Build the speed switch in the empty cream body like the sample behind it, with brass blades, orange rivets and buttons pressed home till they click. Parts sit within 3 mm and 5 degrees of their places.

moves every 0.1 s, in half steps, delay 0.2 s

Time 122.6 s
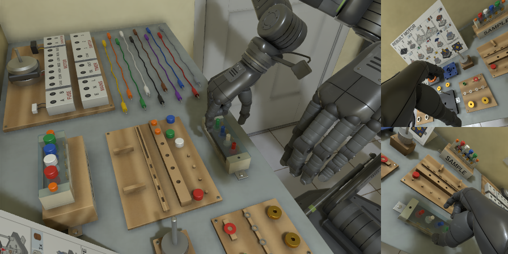C543 R519611374501600500406501466040t515509625i515584626m506544574r490540566l478539560e543550461 L541570318500600500587500550096t515512623i521394624m504394625r487393622l472396602e613550276

R458496517499502502500t500510500i500489500e506502513
R440500522500502504500t500510500i500488500
R423504528499504506500t500510500i500494500
R409510532499504506500t500503500i500495500
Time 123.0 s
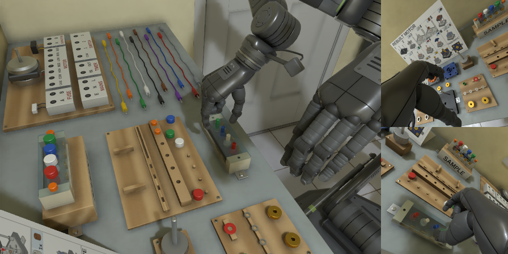C543 R514610375501600500406500466026t515518625i515574626m506544574r490540566l478539560e543550463 L542570318500600500587500550096t515512623i521394624m504394625r487393622l472396602e613551276

R402514535499504506500t500504500
R402516535498504508500t500503499i500493499m500500499l500500499
R413516532498504508500t500502500i500499500m500500501l501500500
R424516527m500500501
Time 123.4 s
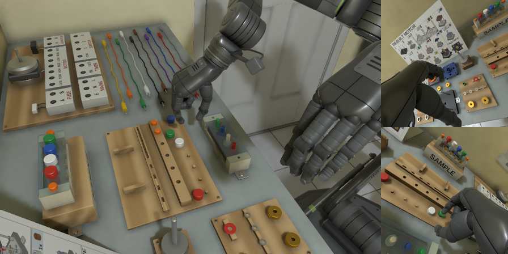C543 R497612381497600499405497469015t515525625i515567626m506544574r490540566l478539560e544554465 L541569318500600500587500550096t515512623i521394624m504394625r487393622l472396602e613551276

R444516520500502504500m500500501e494508494
R461516514e495504492
R480518507e495504492
R493520503499500502500
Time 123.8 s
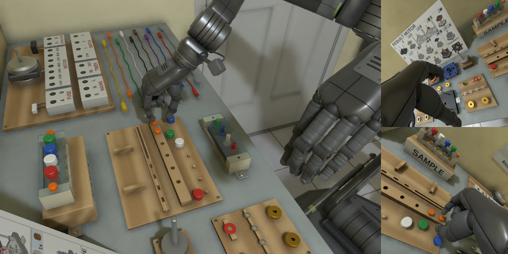C543 R481616387494600498405494471012t516527625i516566626m506543575r490540566l479539560e543557465 L541569318500600500587500550096t515512623i521394624m504394625r487393622l472396602e613551276

R503514499
hold
R503498499
hold
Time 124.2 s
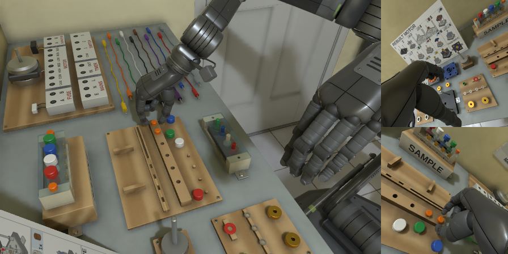C543 R478620388493600498405493471013t515527625i516566626m506543575r490540566l479539560e542558465 L541570318500600500587500550096t515512623i521394624m504394625r487393622l472396602e613551276

hold
Rt499507500i500494500
hold
Rt499507500i500493500
Rt500506499i500493499
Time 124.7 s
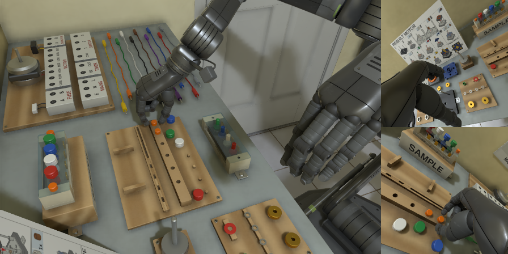C543 R478620388493600498405493471008t515530625i516563626m506543575r490540566l479539560e542558465 L541569318500600500587500550096t515512623i521394624m504394625r487393622l472396602e613551276

Rt500502499i500497499
Rt501506498i501494498m500500498r500500499l500501499
Rt501509497i501492497m500500497r500500497l500500497
Rm500500497
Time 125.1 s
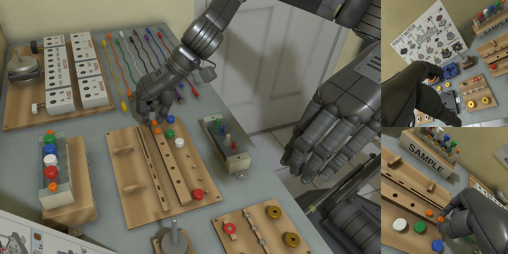C543 R478620388493600498405493471003t514533625i516559626m506544575r490540566l479539560e542558465 L542570318500600500587500550096t515512623i521394624m504394625r487393622l472396602e613551276

Rm500500497r500500497l500500497
Rm500500497r500500497l501500497
R503490499m500500497
R503478499m500500497r500500497l500501498
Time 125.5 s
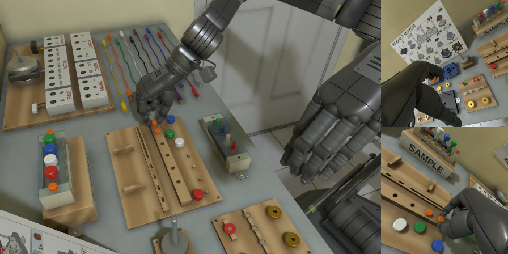C543 R478620388493600498405493471002t515534624i516559626m506544572r490540563l479539557e542558465 L542570318500600500587500550096t515512623i521394624m504394625r487393622l472396602e613551276

R507470500
R514470499m500500497r499501498l500501499
R528474500
R546476502m500500497l500501499
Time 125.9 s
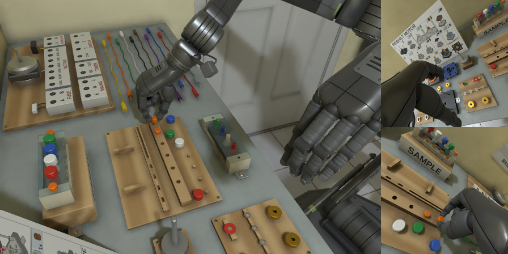C543 R479617388493600498405493471002t515534624i516559625m506544568r491540559l479540554e543557465 L541570318500600500587500550096t515512623i521394624m504394625r487393622l472396602e613551276

R568478503r500501499
R586478505
R597480505e523496535
R600482504e520498528
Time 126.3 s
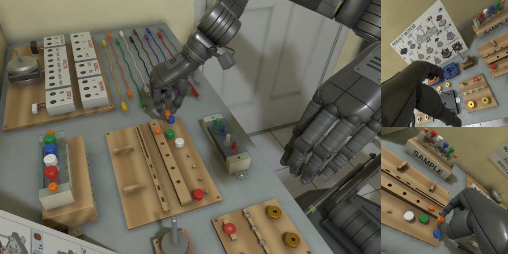C543 R488613388493600498405492471002t515535624i516559626m507544565r490541558l478541553e545556469 L541570318500600500587500550096t515512623i521394624m504394625r487393622l472396602e613551276

R593488504e517498522
R581492504
R561498504
R538504502
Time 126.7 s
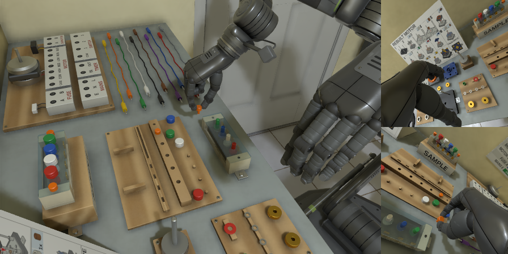C543 R505610389492600497405492471002t515535624i516559626m507544565r490541558l478541553e549556475 L542569318500600500587500550096t515512623i521394624m504394625r487393622l472396602e613550276

R522506499
R512504500
hold
hold
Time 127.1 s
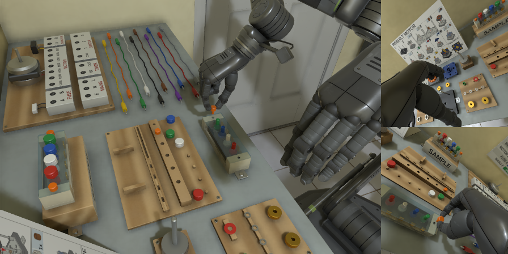C543 R514611390493600498405492471002t515535624i516559625m507544565r490541558l478541553e551557477 L541570318500600500587500550096t515512623i521394624m504394625r487393622l472396602e613551276

hold
R503500499
R503504499
R503508499
R503508499
R503508499
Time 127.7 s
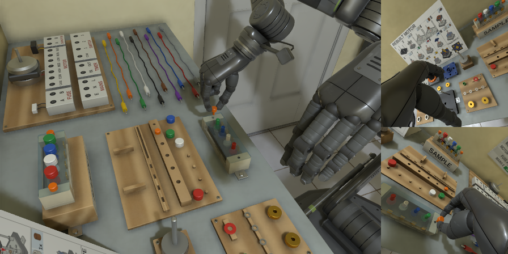C543 R514612390493600498405493471002t515535624i516559625m507544565r490541558l478541553e551557477 L542569318500600500587500550096t515512623i521394624m504394625r487393622l472396602e613551276

R503508499
R503508499
R503508499
R503506499
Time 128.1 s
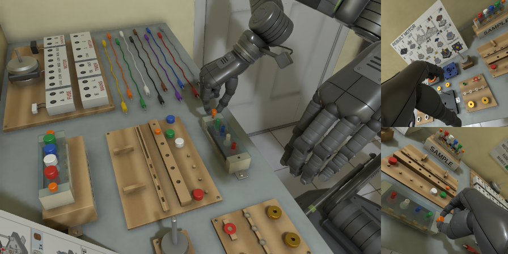C543 R514614390493600498405493471002t515535624i516559625m507544565r490541558l478541553e550558477 L542569318500600500587500550096t515512623i521394624m504394625r487393622l472396602e613551276

hold
hold
hold
Rt501504499i501496499
